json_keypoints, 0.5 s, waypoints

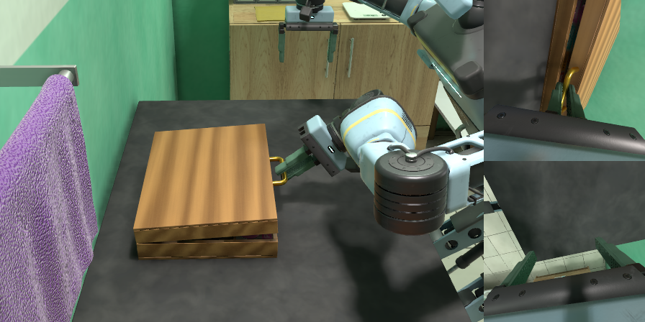R 432 -270 174, 1 0 -100, 100 -1 1, 110. L 516 111 79, 80 2 -61, 61 1 80, 10. Base. Camera 623 1040 680, -2 -85 -53, -100 2 0
{"right": {"points": [430.9, -269.8, 294.1, 366.8, -269.3, 173.7, 496.8, -270.2, 174.6]}, "left": {"points": [420.8, 109.0, 151.5, 525.3, 111.2, 90.6, 507.2, 110.9, 66.9]}, "base": [0.0, 0.0, 0.000]}

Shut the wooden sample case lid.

{"right": {"points": [431.1, -270.0, 294.0, 366.9, -269.5, 173.5, 496.9, -270.4, 174.4]}, "left": {"points": [420.8, 108.9, 143.3, 524.2, 110.1, 80.8, 507.0, 110.0, 58.6]}}
